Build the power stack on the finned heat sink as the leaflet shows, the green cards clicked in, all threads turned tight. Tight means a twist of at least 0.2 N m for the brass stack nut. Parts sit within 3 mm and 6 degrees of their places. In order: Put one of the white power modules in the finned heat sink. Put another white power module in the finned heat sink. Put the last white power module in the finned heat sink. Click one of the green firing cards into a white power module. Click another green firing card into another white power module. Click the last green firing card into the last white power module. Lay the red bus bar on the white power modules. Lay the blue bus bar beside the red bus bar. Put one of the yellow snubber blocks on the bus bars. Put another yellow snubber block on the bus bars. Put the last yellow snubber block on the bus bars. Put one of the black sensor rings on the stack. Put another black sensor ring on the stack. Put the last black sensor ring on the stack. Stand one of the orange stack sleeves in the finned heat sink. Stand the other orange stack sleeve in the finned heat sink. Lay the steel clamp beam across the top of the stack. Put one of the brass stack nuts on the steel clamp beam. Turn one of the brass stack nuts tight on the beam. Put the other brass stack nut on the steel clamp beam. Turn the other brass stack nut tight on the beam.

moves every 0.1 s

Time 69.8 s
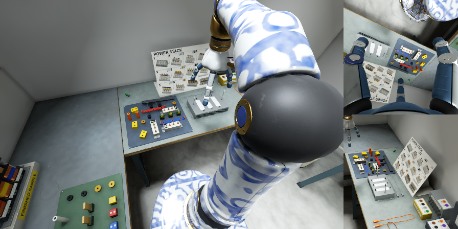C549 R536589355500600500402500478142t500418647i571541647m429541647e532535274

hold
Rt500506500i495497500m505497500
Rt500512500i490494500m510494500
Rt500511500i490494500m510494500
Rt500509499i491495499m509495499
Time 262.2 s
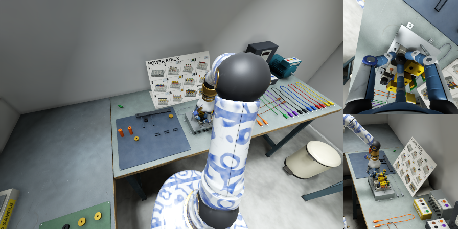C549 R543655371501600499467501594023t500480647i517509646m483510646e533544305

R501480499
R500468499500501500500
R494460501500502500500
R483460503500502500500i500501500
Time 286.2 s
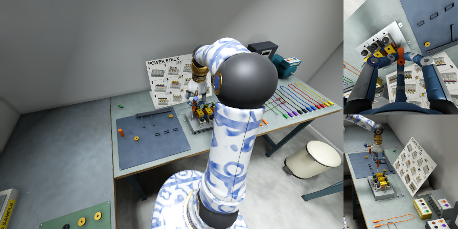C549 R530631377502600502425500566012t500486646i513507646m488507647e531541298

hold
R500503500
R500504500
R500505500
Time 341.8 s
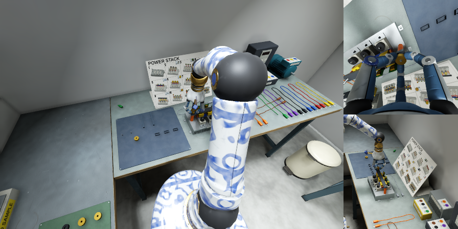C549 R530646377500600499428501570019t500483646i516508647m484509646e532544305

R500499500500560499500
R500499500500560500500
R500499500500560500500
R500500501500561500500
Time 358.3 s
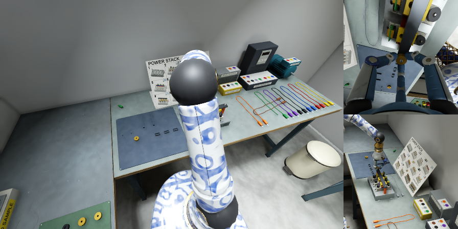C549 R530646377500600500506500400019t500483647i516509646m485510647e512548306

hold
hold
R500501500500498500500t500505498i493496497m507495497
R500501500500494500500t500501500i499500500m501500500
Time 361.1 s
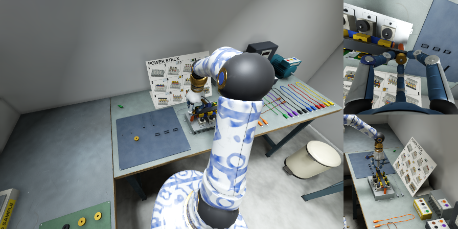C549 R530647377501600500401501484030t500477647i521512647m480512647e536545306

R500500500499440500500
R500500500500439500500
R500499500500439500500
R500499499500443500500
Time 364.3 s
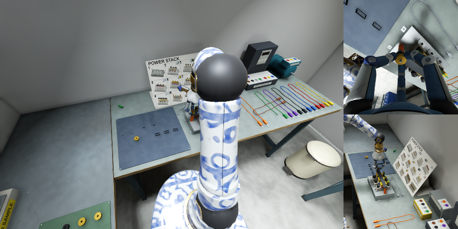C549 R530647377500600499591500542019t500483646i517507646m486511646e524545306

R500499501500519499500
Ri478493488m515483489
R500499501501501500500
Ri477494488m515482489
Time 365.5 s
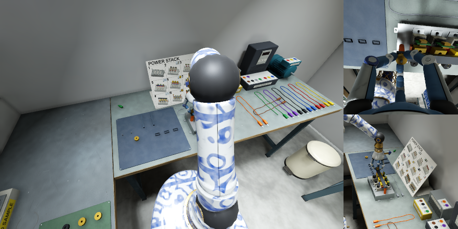C549 R530647377500600499599500487018t500484646i518506646m485507646e521546306

hold
hold
Ri474498488m516486489
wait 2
R502500501500520500500e493502500
R502501501500536499500
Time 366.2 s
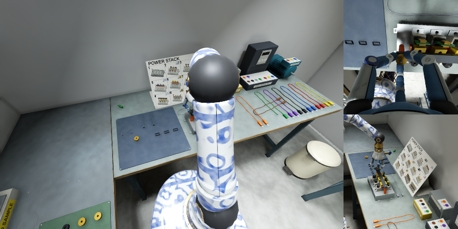C549 R530646377500600499597500478018t500483646i516506646m484508646e520546306

R501501500500529499500t501516492i475500488m517486489
R501500499500512500500t501515492i476502488m517483488
Ri475504489m516481488
hold
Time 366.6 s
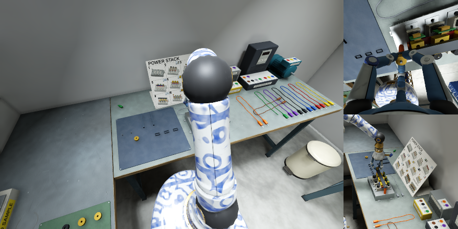C549 R530646377500600499589499454018t500484646i516504646m485511646e518546306

Rt501514493m515479488
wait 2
Rt500507497i487501495m509491495
Rt500501500i499500500m501500500
Rt500499500i501501500m499500500
Rt500499500i501502500m498500500
Rt500498499i501503500m498500500
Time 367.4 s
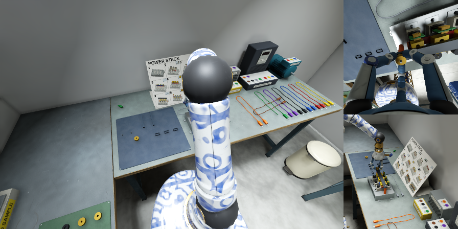C549 R530646377500600499589499454022t500482646i518503646m484512647e518546306

Rt500498499i501503500m497501500
Rt500497499i502503500
R500500500
Rt500499500i502502500
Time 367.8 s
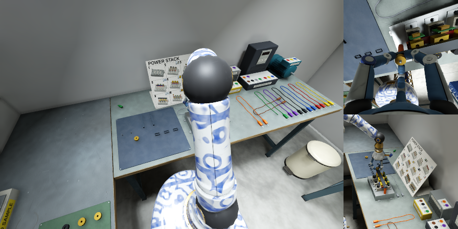C549 R530646377501600499589499454028t500479645i520507646m481513647e518546306

Rt500499501i501503500m499499500
R500496500t500499501i500504500
R500490500
R495482498500499500500t500499500
R486477495500497500500i500501500
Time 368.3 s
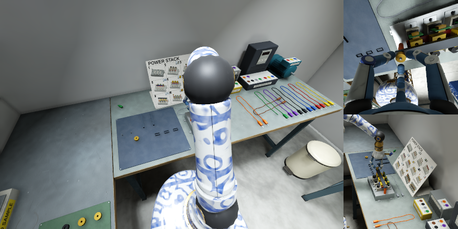C549 R529643377501600499589499454029t500478646i520510646m480512647e518545304

R473482490500493500500
R461497486500490500500i500501500
R453509483500488500500
R451515483500486500500
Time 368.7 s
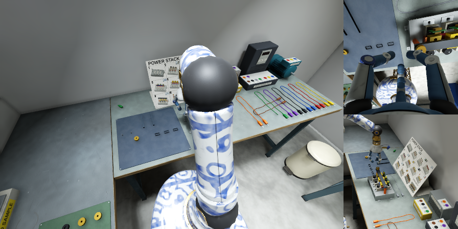C549 R515640372501600500594499466030t500477646i520511646m480512647e516543298

R451517482500484500500
R451518483500483500500
R452518483500483501500
R452518483500483501500
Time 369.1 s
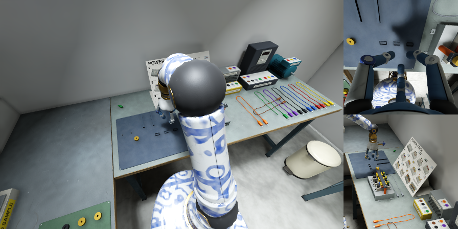C549 R495647365501600500599499489030t500477646i520511646m480512647e511543296

R452518482499483501500
R452518482500483500500
R452518483500483501500
R452519483500484501500
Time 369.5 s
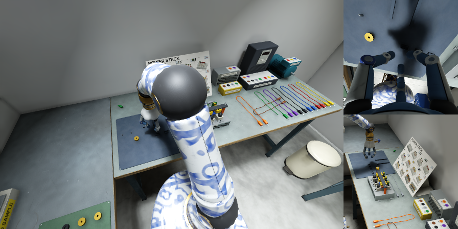C549 R475655357501600500599499514030t500477646i520511646m480512647e503546297

R454519484500487501500
R456519484500489501500
R465518487500491501500
R476516492500494501500
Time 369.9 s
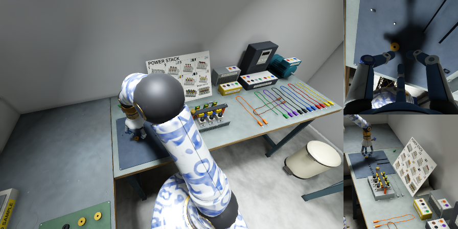C549 R457663351501600500595499530030t500477646i520511646m480512647e494551298

R488511495
R495505498
hold
hold
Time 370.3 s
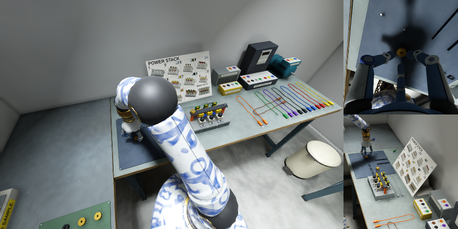C549 R453666349500600500595500532030t500477646i520511646m480512647e492553298

hold
hold
R499504502t500498500i502501500m498500500
R498508504
R498511504i501501500
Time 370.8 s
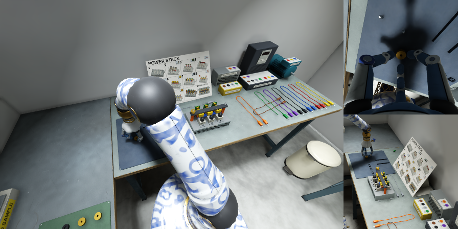C549 R453668350500600500595500532033t500475646i522512646m479512647e491554299

R499512502
R500511500
R500508500
R501505500
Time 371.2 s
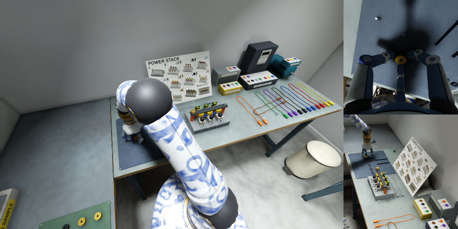C549 R453673351500600500595500532034t500475646i522512646m478512647e489556301

hold
R500500500
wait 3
Rt500504500i496498500m505498500
hold
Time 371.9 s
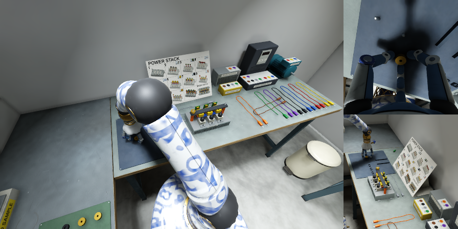C549 R453673351500600500595500532030t500477646i520512646m480511647e489556302

Rt500504500i496498500m505497500
Rt500504500i496498500m505497500
Rt500504500i496498500m505497499
Rt500504500i496498500m503498499
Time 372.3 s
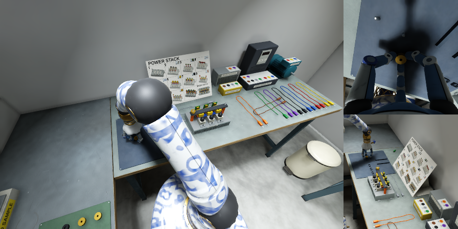C549 R453673351500600500595500532022t500481647i517510647m484509647e489556302

Rt500502499i497498499m504498498
Rt500506497i492495496m509495495
Rt500510495i487492492m514492492
Rm514492492
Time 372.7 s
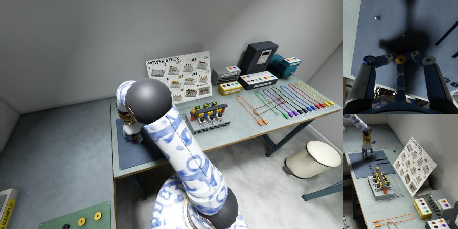C549 R453673351500600500595500532019t500482646i516509646m485508646e489556301

Rt500507497i491495495m510495495
Rm509495496
hold
hold
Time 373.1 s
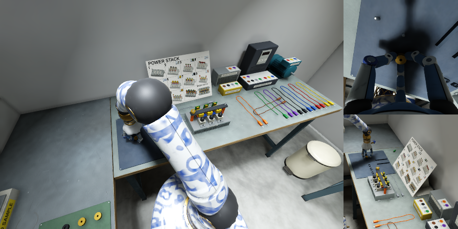C549 R453673351500600500595500532020t500482646i516509646m485508646e489556302

R500492500500499500500
R501483500500497500500
R505472501500492500500
R511465504500487500500
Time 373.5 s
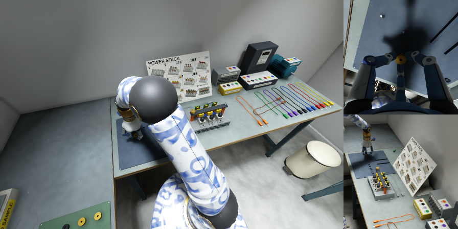C549 R454665351500600500592500540020t500482646i516509646m485508646e492553300

R525465509500481500500
R539470513500477500500t500508497i490494495m511495495
R547477516500474500500t500509496i489493494m513494494
R550482517500471499500t500510495i487492493m514493493
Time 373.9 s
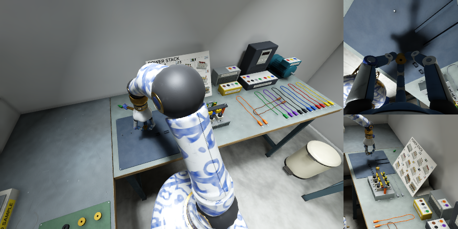C549 R470653357500600500573500568019t500482646i516509646m485508646e504546298

R551485517500469499500
R551485517500467500500
R549485517500466500500
R548486517501465499500
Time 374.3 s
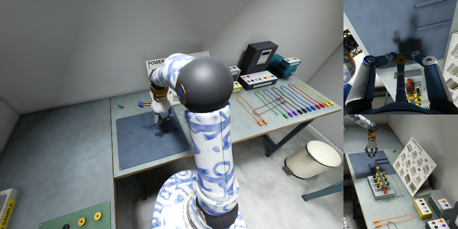C549 R490647364500600500534500594019t500482646i516509646m486508646e515543298

R546486516501465499500
R546487515500466499500
R545487515500466500500
R544487515500465500500
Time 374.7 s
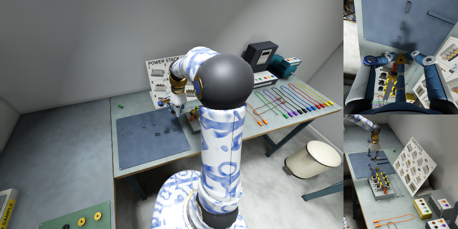C549 R509642370499600500485500599019t500482646i516509646m486508646e523542298

R545487515500465499500
R545487515500465499500
R544487516500465499500
R545487516500466499500
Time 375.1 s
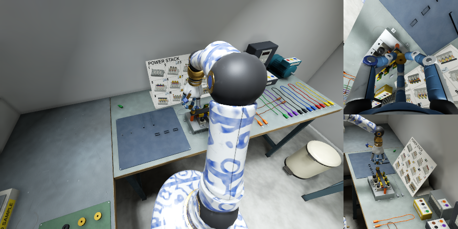C549 R528636377500600499440501580019t500482646i516509646m486508646e529542301

R546487515500466500500
R547486516500465500500
R549485516501465499500
R550486517501466499500
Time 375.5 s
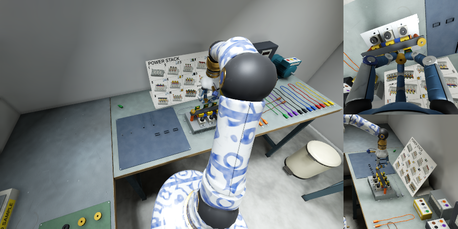C549 R545631383500600499412500547019t500482646i516509646m486508646e536545305

R551486517500468499500
R551487517500469500500
R551491517501471500500
R549497516501474499500
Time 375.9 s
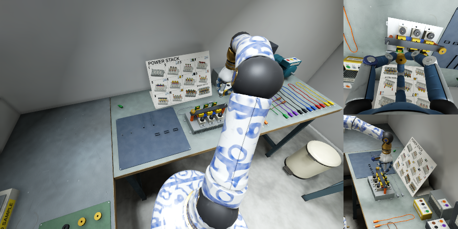C549 R569626391500600499400500500019t500482646i516509646m486508646e546550313

R536513512500479499500
R521526508500483499500
R508528503501489499500
R502521501501494500500t500509496m513494494
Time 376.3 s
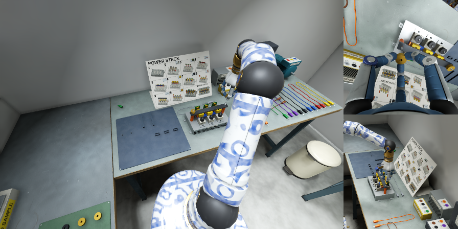C549 R577635393501600499402500479019t500482646i516509646m486508646e552556318

R500511500
R500504500t500508497i488494494m511495495
Rt500506497i490495495m509496496
hold
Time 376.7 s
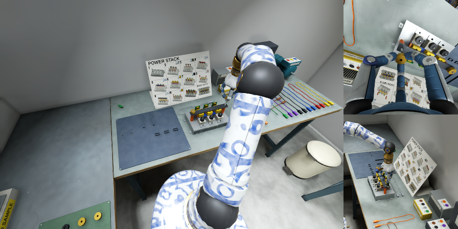C549 R577637394500600499403500478020t500482646i516509646m485509646e553556318

hold
hold
hold
R500503499
R500506498
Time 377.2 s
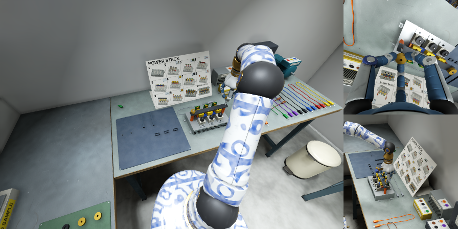C549 R577638393500600499403500478020t500482646i516509646m485509646e552556318

R500508497
R500507497
hold
hold
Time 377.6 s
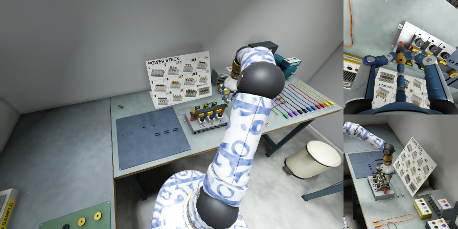C549 R577640392500600499403500478020t500482646i516509646m485509646e553556318

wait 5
R500501499
R501502499
R501503500
R500503500
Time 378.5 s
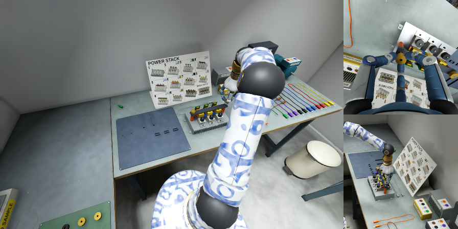C549 R577641392500600499403500478020t500482646i516509646m485509646e553556318

R500504500
R500504500
R500503500
hold
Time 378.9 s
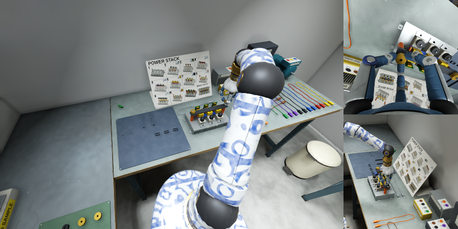C549 R577643392500600499403500478020t500482646i516509646m485509646e553556318

hold
hold
hold
R500503500
R500506500
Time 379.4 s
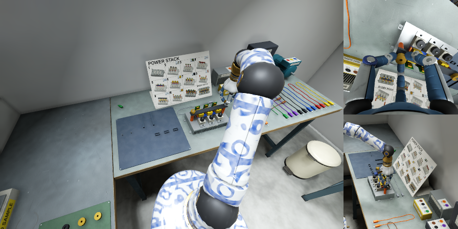C549 R577644392500600499403500478020t500482646i516509646m485509646e553556318

R500507500
R500506499
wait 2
Ri489494495m511495495
Rt500508497i488493494m513494494
Rt500509496i486492492m514493493
hold
Ri487492493
Rm514494493
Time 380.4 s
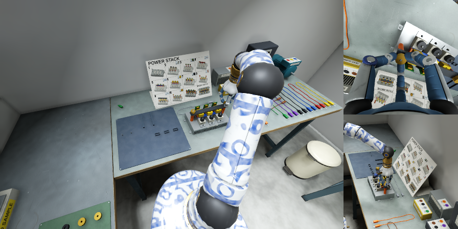C549 R577646392500600499403500478019t500482646i515509646m485509646e553557319

R501501500500502499500
R501501499500510499500
R501501499500521500500
R501501499500537500500
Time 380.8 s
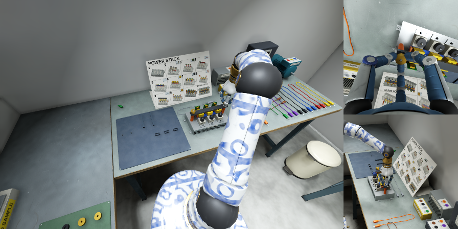C549 R577646392501600500400501498019t500482645i516509646m485509646e552557319

R501501499500551500500
R500501499500559500500
R500501499500561500500
R500501499500561500500
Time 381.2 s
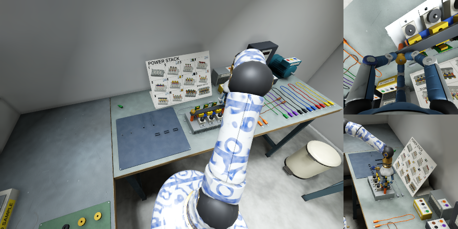C549 R577646392501600500430501572019t500482645i516509646m486509646e548557320

R500501499500561500500
R500501500500561500500
R500501500500561500500
R500501500500560500500
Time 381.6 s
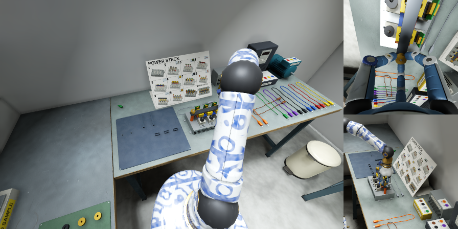C549 R578646392501600499509501600019t500482645i516509646m486509646e543557322

R499501500500560500500
R499501500500561500500e485504507
R499501500500561500500i485494493m512492494
R499501501500561500500
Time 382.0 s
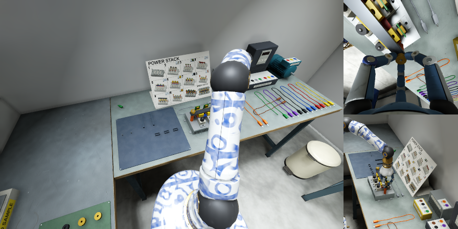C549 R578646392501600499581500558019t500482645i516509646m486509646e538559325

R500501501501560500500
R500501501501560500500
R500501500500560500500m514494493
R500502501500561500500
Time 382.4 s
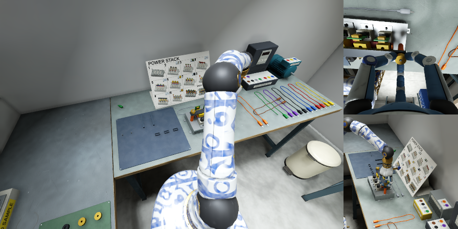C549 R578646392501600499597499477019t500482645i515509646m485508646e533561327

R500501501500561500500
R500501501500561500500
R500502501500561499500e485510509
R500502501500560499500
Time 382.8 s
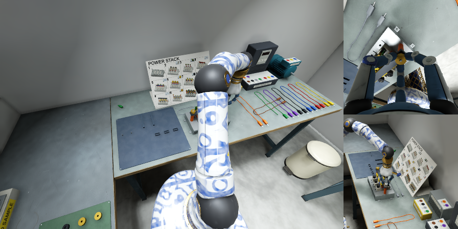C549 R577646392501600499545498411019t500482645i515509646m485508646e528564330

R500502501500560500500t500509497i487492493
R501502500500561500500
R501502500500557500500
R501502500500537499500
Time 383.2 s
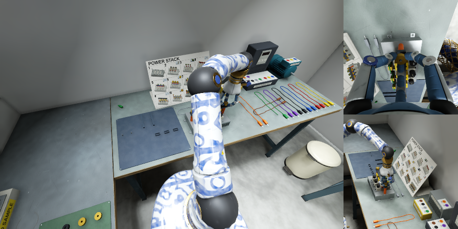C549 R577646392501600499467500406019t500482646i515509646m485508646e524568332

hold
R501502500500503500500
hold
Rt500507497i490494495m511495495
